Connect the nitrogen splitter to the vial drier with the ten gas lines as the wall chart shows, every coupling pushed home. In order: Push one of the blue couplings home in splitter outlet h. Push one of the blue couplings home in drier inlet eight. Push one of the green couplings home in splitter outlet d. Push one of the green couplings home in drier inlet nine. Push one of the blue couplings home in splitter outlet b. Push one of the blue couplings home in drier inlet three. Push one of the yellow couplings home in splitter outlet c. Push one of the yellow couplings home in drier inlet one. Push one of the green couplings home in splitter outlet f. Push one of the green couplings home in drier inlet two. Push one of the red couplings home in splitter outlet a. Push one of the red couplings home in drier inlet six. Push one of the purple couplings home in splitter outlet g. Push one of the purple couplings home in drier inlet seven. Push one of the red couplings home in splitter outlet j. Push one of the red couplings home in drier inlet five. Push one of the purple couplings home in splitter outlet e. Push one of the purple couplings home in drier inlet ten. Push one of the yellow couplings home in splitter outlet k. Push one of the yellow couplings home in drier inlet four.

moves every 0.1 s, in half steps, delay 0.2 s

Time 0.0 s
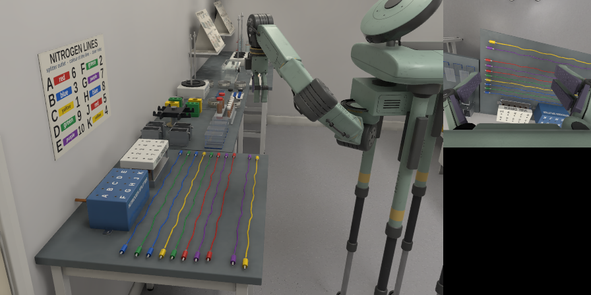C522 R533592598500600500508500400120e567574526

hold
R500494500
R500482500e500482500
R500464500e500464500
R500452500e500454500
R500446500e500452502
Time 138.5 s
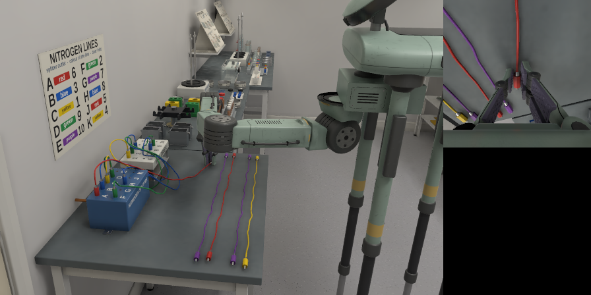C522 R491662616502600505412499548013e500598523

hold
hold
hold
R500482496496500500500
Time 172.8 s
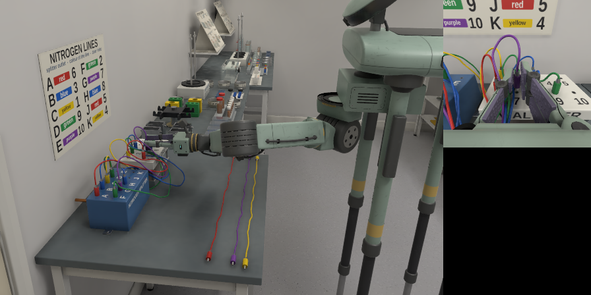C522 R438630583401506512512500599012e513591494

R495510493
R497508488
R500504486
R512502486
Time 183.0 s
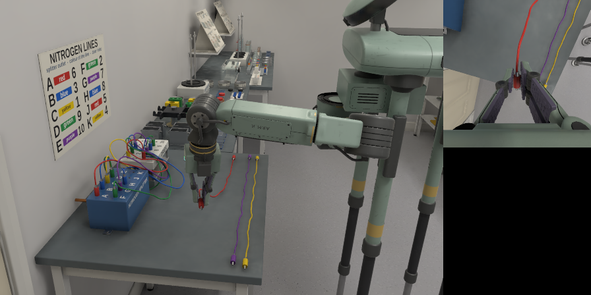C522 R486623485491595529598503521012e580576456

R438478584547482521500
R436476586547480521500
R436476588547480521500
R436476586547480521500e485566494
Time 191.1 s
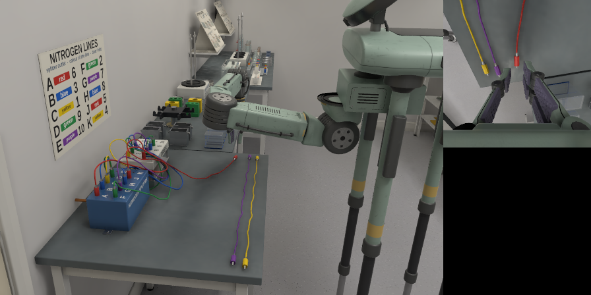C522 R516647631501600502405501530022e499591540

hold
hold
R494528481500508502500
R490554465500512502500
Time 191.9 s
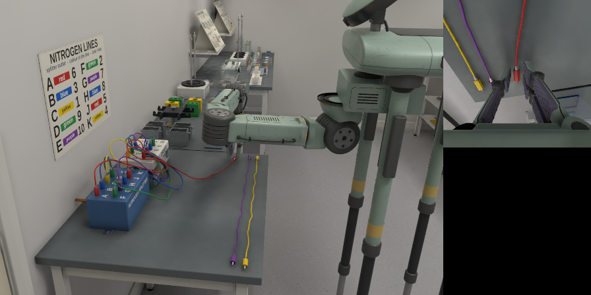C522 R514659625502600505406500534022e499598533

hold
R500504500500500500478
hold
hold
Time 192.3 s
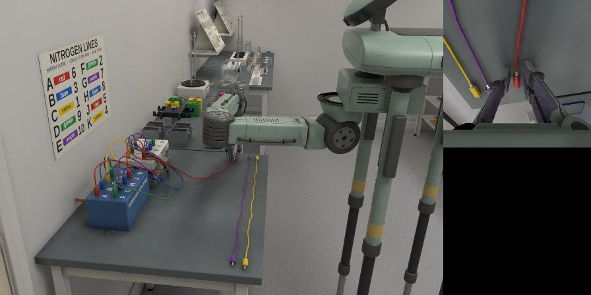C522 R514662626502600505406500534022e499599533

hold
hold
hold
hold
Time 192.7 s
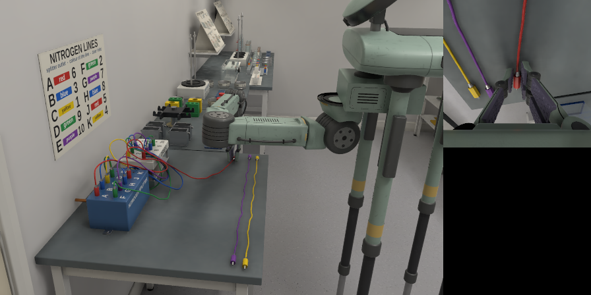C522 R514662626501600505406499534013e499599533

hold
hold
hold
R502482496496500500500
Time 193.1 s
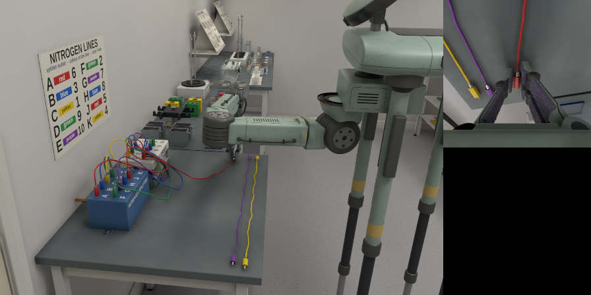C522 R514662626501600505406499534012e499599533

R499460494492500501500
R491432489487500506500
R480416484479502509500e505434528
R457410481473508513500e510422533
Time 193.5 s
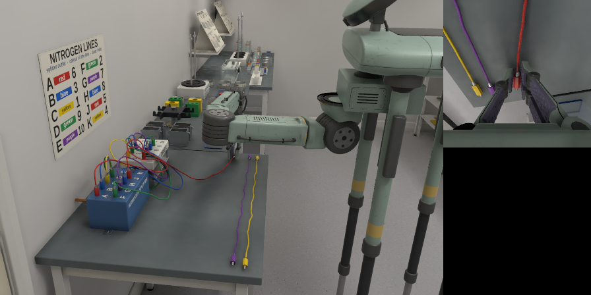C522 R514656625501600502406500534012e499594535

R435412480470516516500e512426537
R409422481470526518500e514438533
R393434485474532519500e514450529
R386442488474534521500e513458525
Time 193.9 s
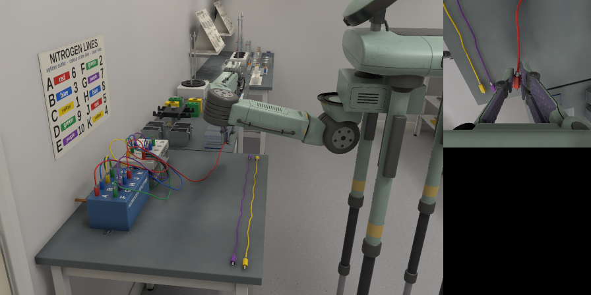C522 R503637621490598483409498542012e502579542

R382442488475536523500e515458522
R381442486474536521500e514462518
R380438486474536521500e514466516
R380440486475536523500e514468512
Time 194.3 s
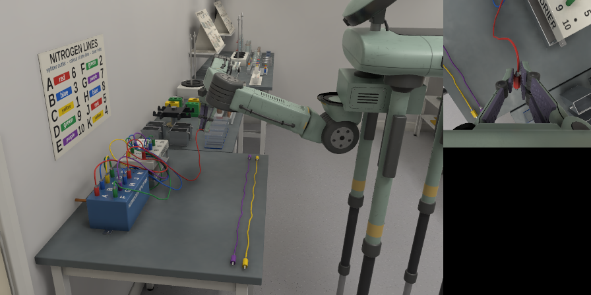C522 R479625618470591471423496564012e505570547

R386448490477538525500e513472507
R404460491479536529500
R421472493482534534500e500498482
R437488495484534538500e492512469
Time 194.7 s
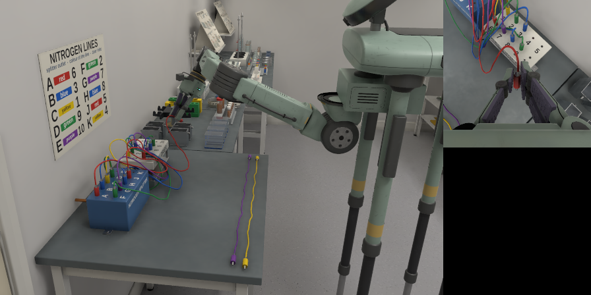C522 R455613616449579466443498582012e507565548

R449498496487534540500e489522459
R455504497489534544500e486534453
R458502499489532544500e486542451
R460502499489532544500e490532453
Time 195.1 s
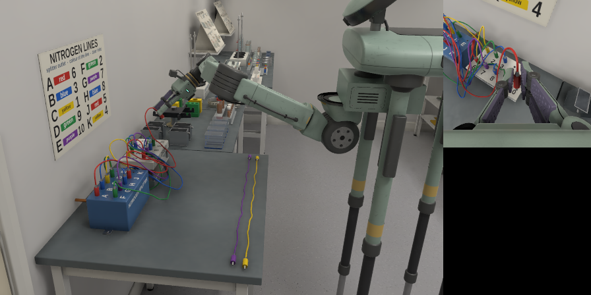C522 R442610615422557474465495594012e505569541

R460504499489532544500e492534451
R462506499489532542500e494536450
R466514498490530537500e497534456
R474530499494528531500
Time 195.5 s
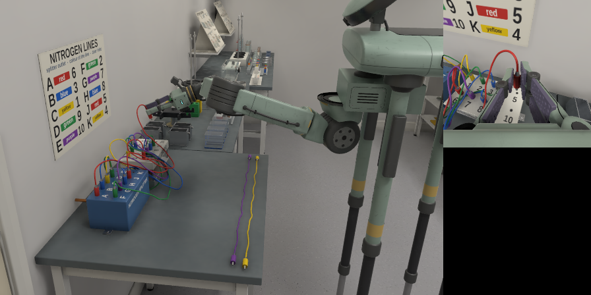C522 R433611615404528491490495599012e503577531

R482548500495524525500
R492562501498516514500
R498568500499510508500
R500558502
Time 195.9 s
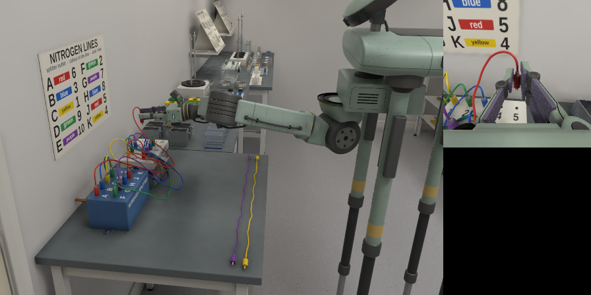C522 R428618615401507509509500600012e502584525

R500544500500502500500
R500524500
hold
hold
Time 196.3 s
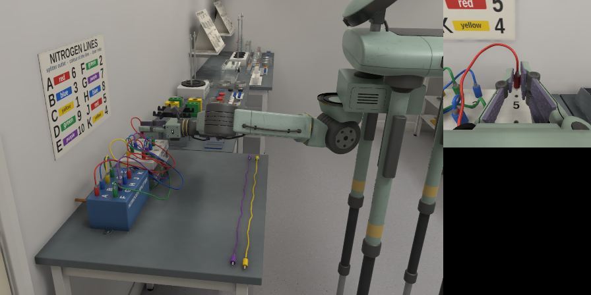C522 R428629615401505512512500599012e501590525

hold
R500506500
R502514500
R502518500e498502504
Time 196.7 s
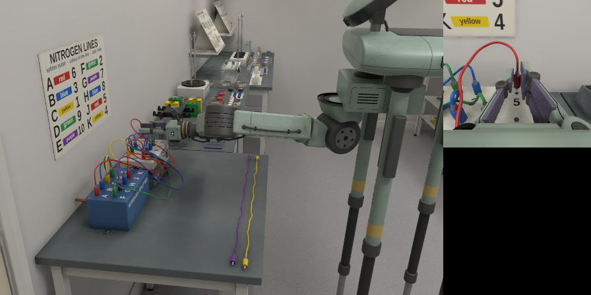C522 R428630615401506512512500599012e501590525

R500518500
R500522500
R500534500
R500544500
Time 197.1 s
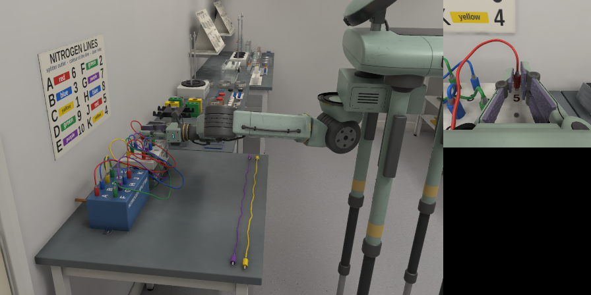C522 R428633615401504512512500599012e500592526

R498554500
R498552500
R500544500
R500526500
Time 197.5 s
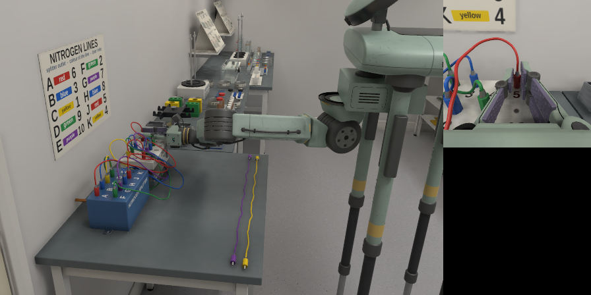C522 R429634615401500512512499599012e500595527

R500508500
R500500500
R500496500
hold
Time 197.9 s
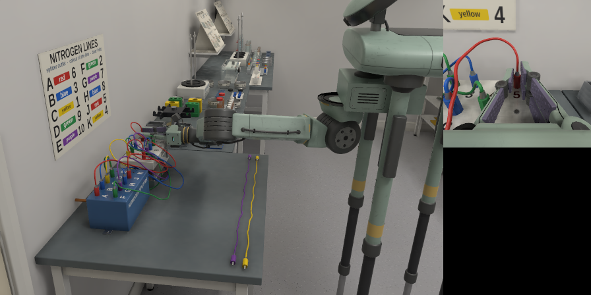C522 R428634615401504512512499599012e500593526

hold
R502496500500500500510
hold
hold
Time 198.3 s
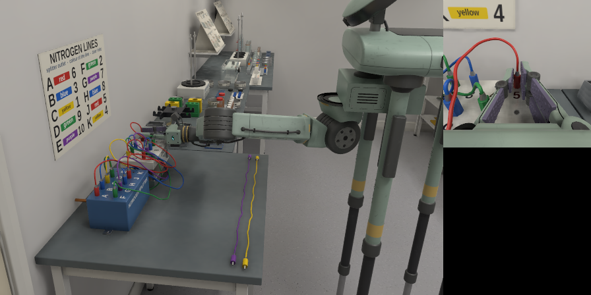C522 R428634615401505512512500599014e500592526

hold
hold
hold
R516500498
R534496496
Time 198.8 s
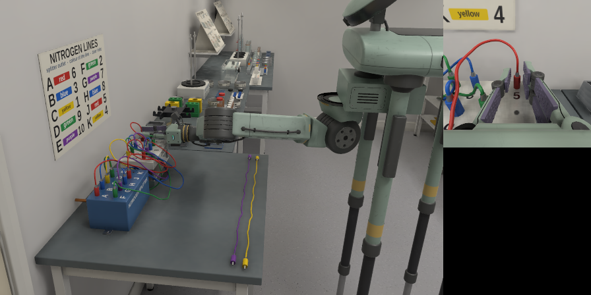C522 R428634615401505512512500599022e501592526

R552484494e505480489
R563472490
R570462479498506498500
R574460461498512496500
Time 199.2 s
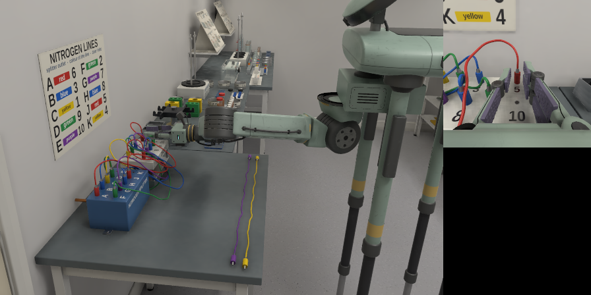C522 R436631614401505512512500599022e501589524

R567464436495522495500
R559474418495530491500e576450358
R551484405493536489500e605466332
R547490402493538489500e630464339
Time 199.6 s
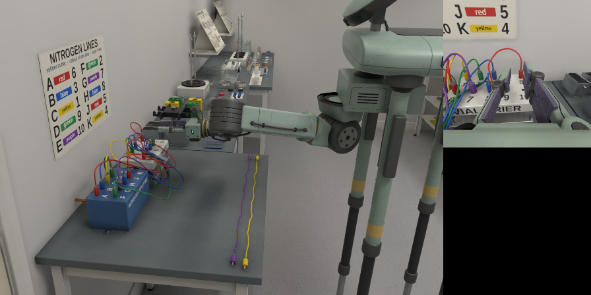C522 R451624604403509524524502597022e511579503

R544492400493540489500e654456359
R548494396492542487500e678464374
R551496387492544487500e694488386
R551496387492546487500
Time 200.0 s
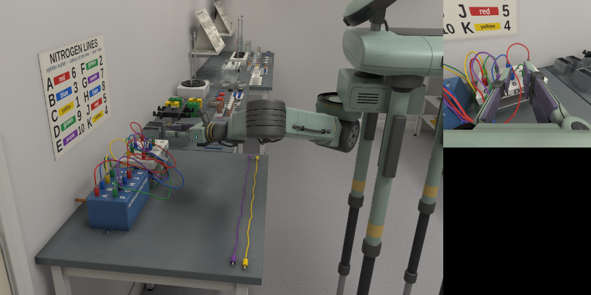C522 R461622583415519548550503587022e542571472

R551496385490544485500
R552498383488542485500
R552504383480540486500
R552510379472536485500
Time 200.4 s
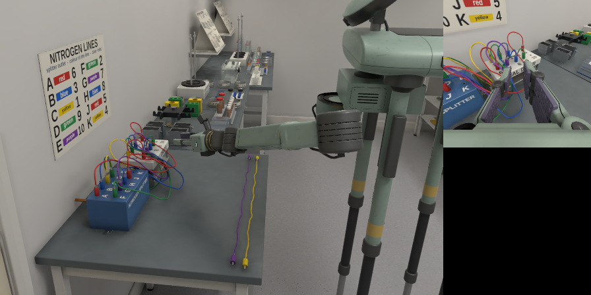C522 R471620559436530570574502567022e577576456

R552514379464530484500
R550518381458526485500
R549520385456524485500e531480508
R547522386456524485500e522504499
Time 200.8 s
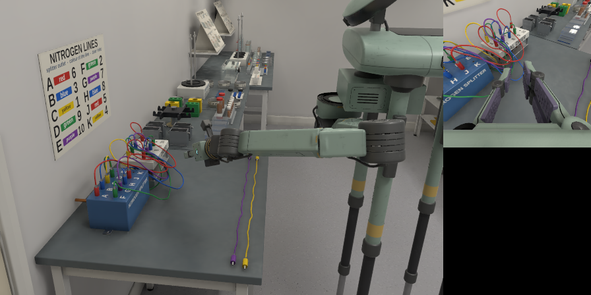C522 R482623534457552574588506547022e592572457

R548524379454524483500e514512496
R548522381452524486500e510502501
R550522379452524486500e508506499
R550520379452522486500e506494503
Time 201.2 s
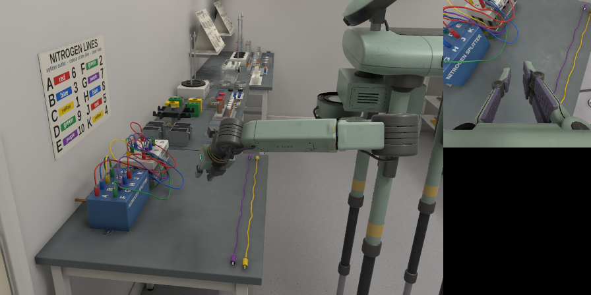C522 R492627510475577559596509528022e596574457

R548520381454522485500e504502500
R548520381452522484500e504494502
R545526390454522485500e506492503
R539534407458520489500e506508499
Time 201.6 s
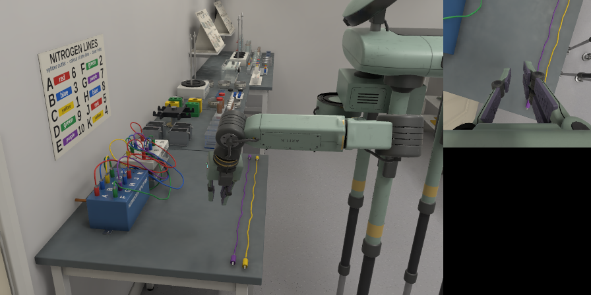C522 R502632485490594534599507509022e598574457

R526548432463518492500e503516496
R515558458469516496500
R508560479475512497500
R503554490482510500500
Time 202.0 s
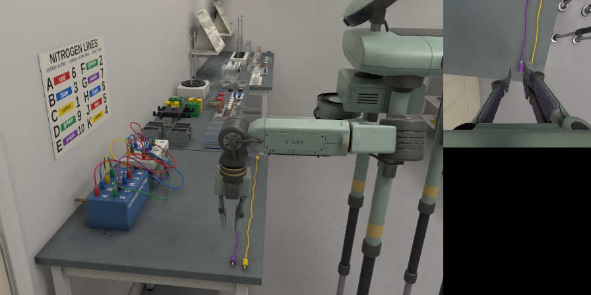C522 R509640468499600507600501494022e599576456

R502534496488506501500
hold
hold
R500500500
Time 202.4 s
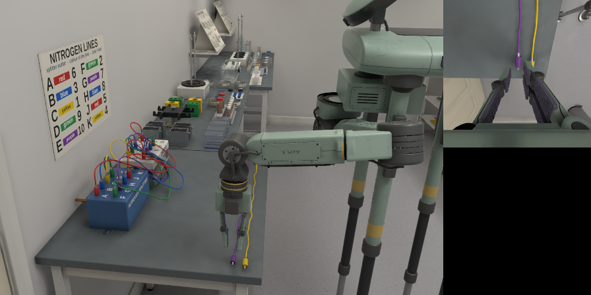C522 R510650466499600495599500488022e599577456

hold
R502520514500504500500
R506548534500508500500
R506558532500508500500
